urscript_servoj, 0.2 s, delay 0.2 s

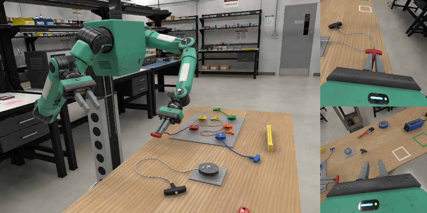R joints -25 31 59 130 -129 77 0, 370 -629 268, 75 -24 -61, -31 -95 -1, 27. L joints 81 -17 -127 63 3 19 -98, 474 -354 86, -19 -81 -55, -97 23 0, 10. Torso joints 758. Camera 917 -1211 477, -43 86 -28, 90 44 -5
servoj([-0.4344, 0.5360, 1.0362, 2.2633, -2.2437, 1.3484, 0.0018]) # right
rq_move(192) # right
servoj([1.4165, -0.2989, -2.2097, 1.1018, 0.0528, 0.3311, -1.7087]) # left
rq_move(232) # left
set_torso([0.758])

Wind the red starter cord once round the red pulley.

servoj([-0.4350, 0.5352, 1.0364, 2.2675, -2.2447, 1.3502, 0.0039]) # right
servoj([1.3823, -0.3617, -2.1927, 0.9992, 0.0848, 0.2005, -1.6341]) # left
rq_move(255) # left
